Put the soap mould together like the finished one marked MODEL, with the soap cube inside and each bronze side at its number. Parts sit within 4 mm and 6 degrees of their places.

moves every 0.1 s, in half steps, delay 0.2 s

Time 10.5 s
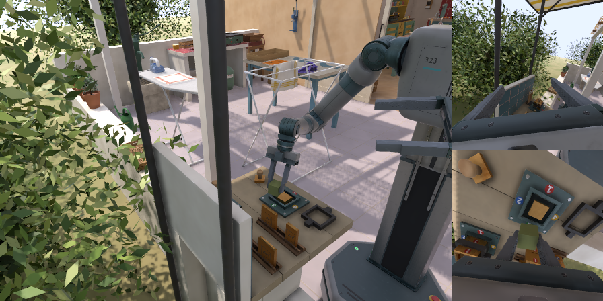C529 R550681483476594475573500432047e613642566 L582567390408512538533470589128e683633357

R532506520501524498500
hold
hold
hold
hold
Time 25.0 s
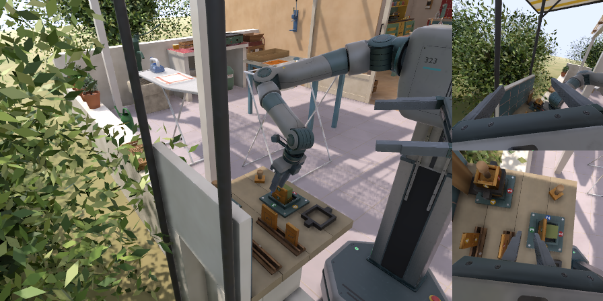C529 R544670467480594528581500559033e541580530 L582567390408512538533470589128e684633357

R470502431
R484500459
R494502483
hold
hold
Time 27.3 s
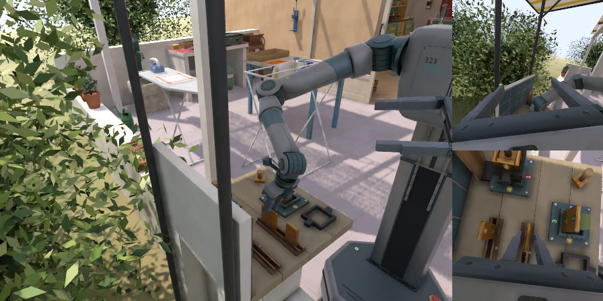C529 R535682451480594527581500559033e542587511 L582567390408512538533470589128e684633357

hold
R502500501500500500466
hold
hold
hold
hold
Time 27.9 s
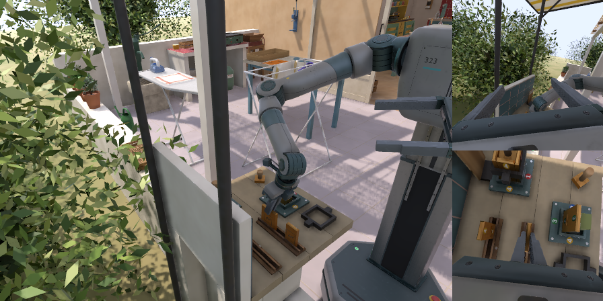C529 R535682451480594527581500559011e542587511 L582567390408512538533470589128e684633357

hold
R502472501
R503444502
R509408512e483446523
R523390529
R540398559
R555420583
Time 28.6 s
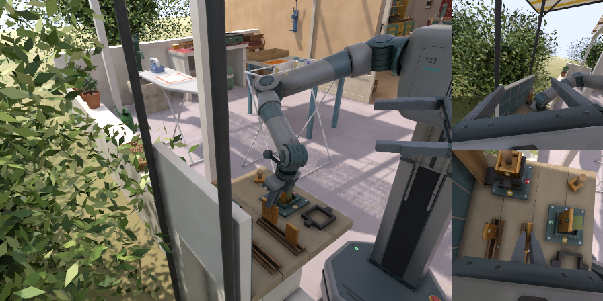C529 R536673452480594527581500559011e541583513 L582567390408512538533470589128e683633357

R566444600
R571458608
R574472610
R576486611
R573502607
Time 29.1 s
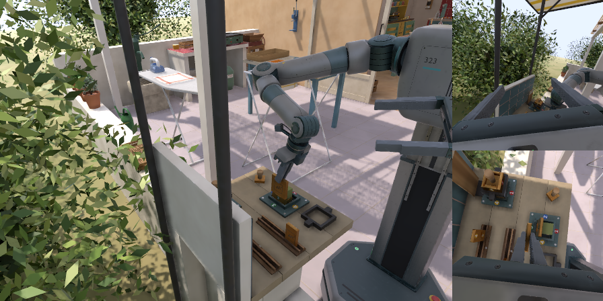C529 R550657473480594526580501559011e540574534 L582567390408512538533470589128e684633357

R565514598501502498500e520504575
R551518576e517502553
R535516552
R522510526
hold
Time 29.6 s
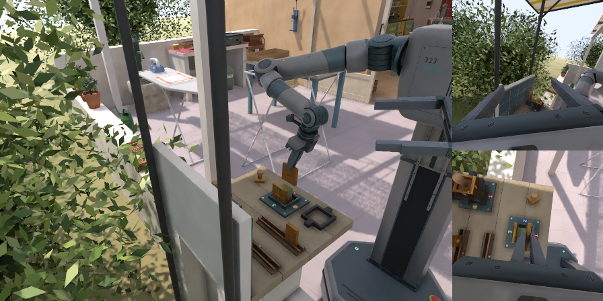C529 R563660492480594527581500559011e544575549 L582567390408512538533470589128e684633357

hold
hold
R503518502502500501500
R504538505
R505560503
R502566501
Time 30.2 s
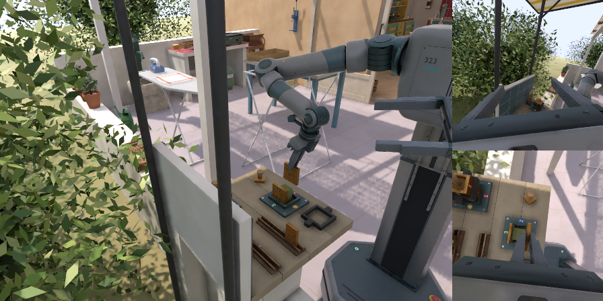C529 R564661493481594527581500559011e545576550 L582567390408512538533470589128e684633357

R501560498
R501546498
R503534499
R502528501
R503526499
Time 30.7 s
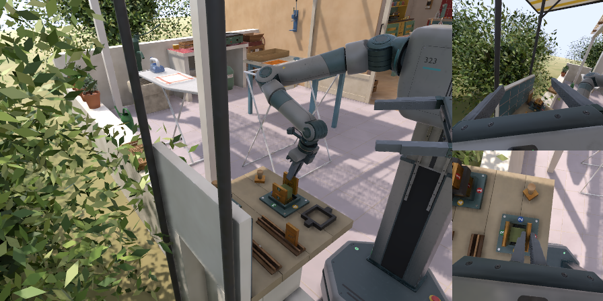C529 R564675493481594527581500559011e546583548 L582567390408512538533470589128e683633357

R503524499
R503516499
hold
hold
hold
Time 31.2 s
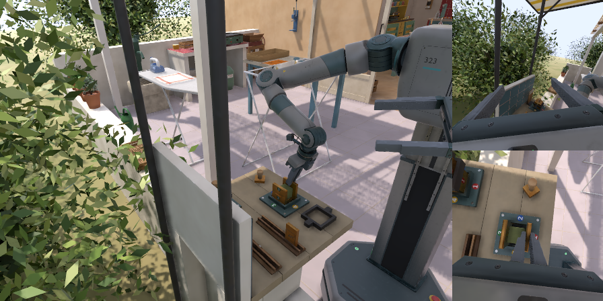C529 R564681493481594527581500559011e547586547 L582567390408512538533470589128e684633357

R502500501500500500522
hold
hold
hold
hold
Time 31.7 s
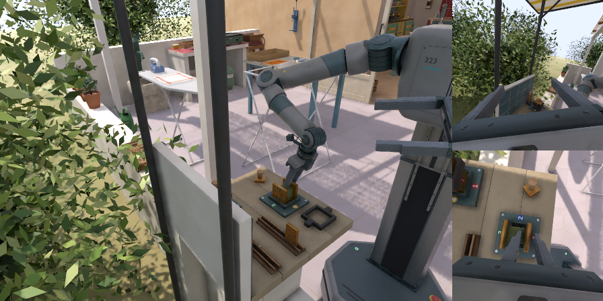C529 R564681493481594527581500559033e547586547 L582567390408512538533470589128e684633357

hold
R503476499
R500450496
R481434476495500497500
R462440454490500492500e486452501
R440460428483500489500
R428482412481500485500
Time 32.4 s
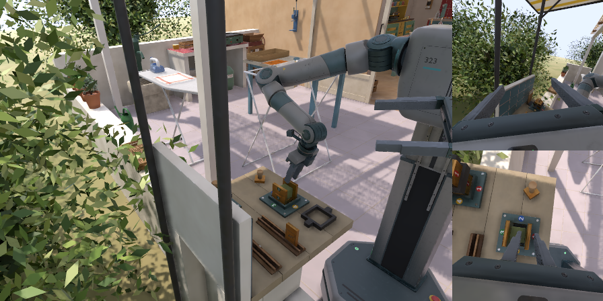C529 R562673491482595526581500559033e545581548 L582567390408512538533470589128e684633357

R421498404477500483500
R418502400476500485500
R417502399475500484500
R418502397475500484500
R418502400475500484500e490500456
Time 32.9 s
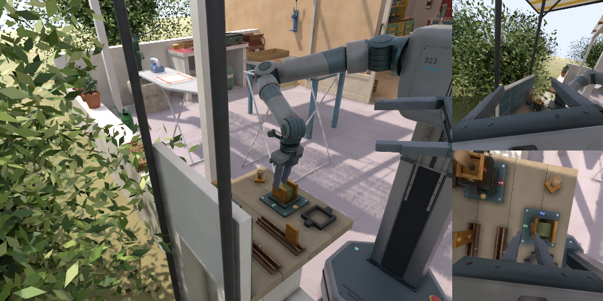C529 R547670474492599513581499559033e543577545 L582567390408512538533470589128e683633357

R418502400476500485500
R418502400476500485500
R418502400476500485500
R421502404476500486500
R427500409477500487500
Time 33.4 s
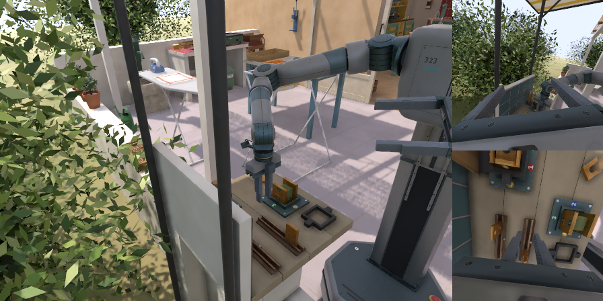C529 R529670452505600496581499559033e541578534 L582567390408512538533470589128e684633357

R442502427483500490500
R457500446486500492500
R476502469
hold
R499500497
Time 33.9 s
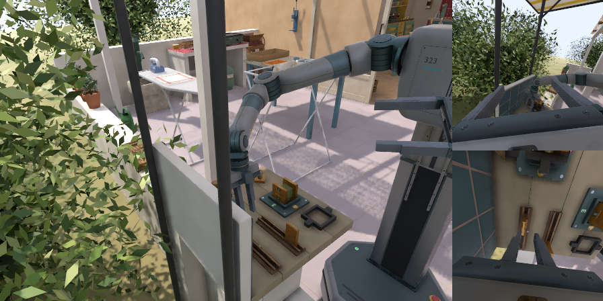C529 R514670434515597481581499559033e541582520 L582567390408512538533470589128e684633357

hold
R502500501
R502504501
R502520501
R503538502
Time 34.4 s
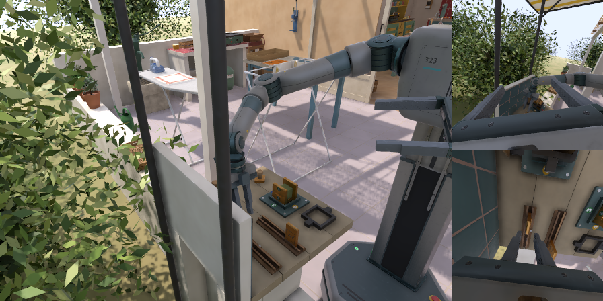C529 R512670432515597479581500559033e541583518 L582567390408512538533470589128e684633357

R503550502
R501552503
R499546502
R502538501
R504524500
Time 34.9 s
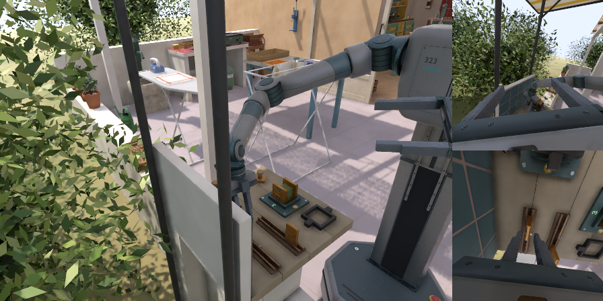C529 R512680432515597479581500559033e542587516 L582567390408512538533470589128e684633357

R502510501
hold
hold
hold
R502500501500500500466
hold
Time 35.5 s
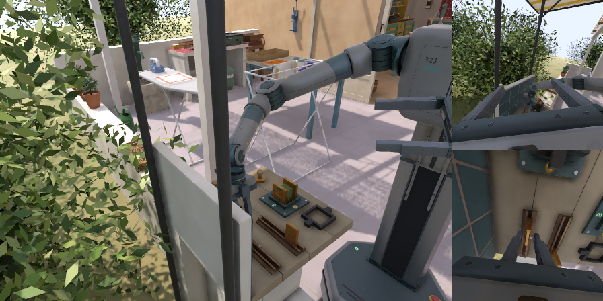C529 R512683432515597479581500559033e543589515 L582567390408512538533470589128e684633357

hold
hold
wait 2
R503474499
R503446502500502500500
R513414510500510500500
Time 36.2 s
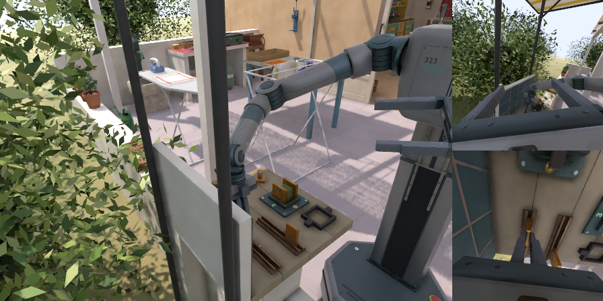C529 R512682432515597480581500559011e543589515 L582567390408512538533470589128e684633357

R526398523500522500500
R549414548500542500500
R571438567498562499500e503458623
R585464582498574499500e513470629
R589472586498578499500e521474624
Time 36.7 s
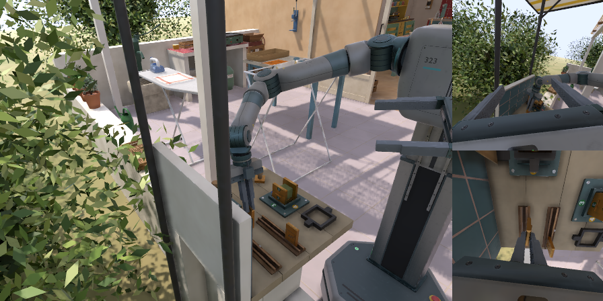C529 R517666437511597478590500545011e541581526 L582567390408512538533470589128e684633357

R591478587499580497500e527482613
R592480585499580497500e529484601
R593482588499580497500
R593480588499580497500
R592480590498582499500
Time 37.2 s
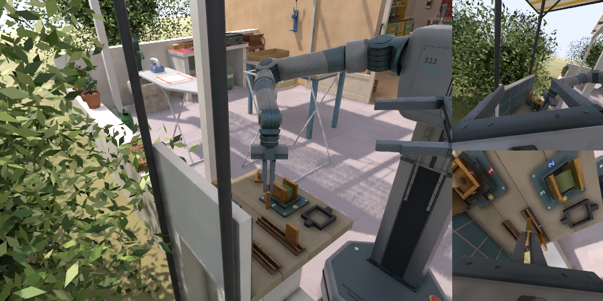C529 R536661455496597475599501487011e546575553 L582567390408512538533470589128e683633357

R590480589498580499500
R584482583500576500500
R576484574501566498500
R559488558501552498500
R543492542499538497500
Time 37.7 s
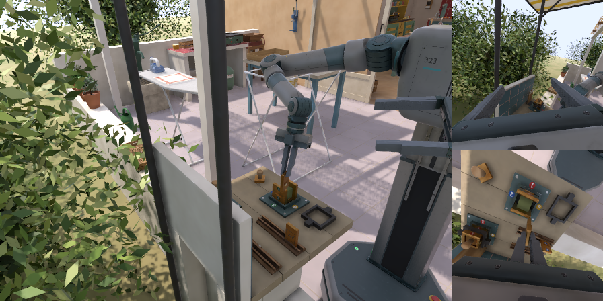C529 R557656476481596481572501431011e554575570 L582567390408512538533470589128e683633357

R526494523498522499500
R514498512500510500500
hold
hold
hold
